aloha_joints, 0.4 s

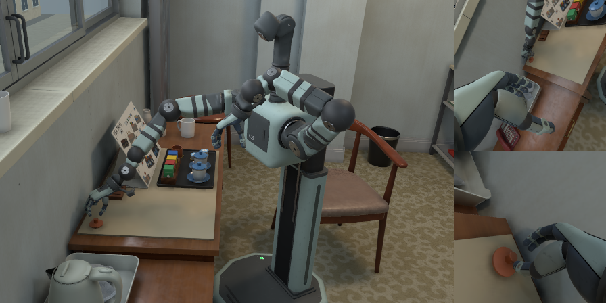R joints 87 26 42 61 7 19 -46, 691 -241 683, 26 0 -97, 97 1 26, 30, tips 13 18 104, 20 60 105, 5 60 105, -8 34 55. L joints 157 53 74 127 67 -42 -51, 333 158 1075, -12 13 -98, -64 75 17, 70, tips 13 2 105, 17 -81 105, 3 -81 105, -11 -81 102. Torso joints 632. Base. Camera 1013 1326 1678, -45 -79 -42, -88 48 4
[2.746, 0.924, 1.290, 2.218, 1.175, -0.729, -0.888, 0.87, 0.013, 0.002, 0.105, 0.017, -0.081, 0.105, 0.003, -0.081, 0.105, -0.011, -0.081, 0.102, 1.519, 0.446, 0.729, 1.068, 0.123, 0.329, -0.801, 0.37, 0.013, 0.018, 0.104, 0.020, 0.060, 0.105, 0.005, 0.060, 0.105, -0.008, 0.034, 0.055, 0.632, 0.000, 0.000, 0.000]

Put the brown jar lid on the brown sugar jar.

[2.746, 0.925, 1.290, 2.219, 1.175, -0.729, -0.888, 0.88, 0.012, 0.003, 0.105, 0.017, -0.081, 0.105, 0.004, -0.081, 0.105, -0.010, -0.081, 0.102, 1.446, 0.403, 0.723, 0.984, 0.088, 0.324, -0.792, 0.37, 0.013, 0.018, 0.104, 0.020, 0.060, 0.105, 0.005, 0.060, 0.105, -0.008, 0.034, 0.055, 0.632, 0.000, 0.000, 0.000]
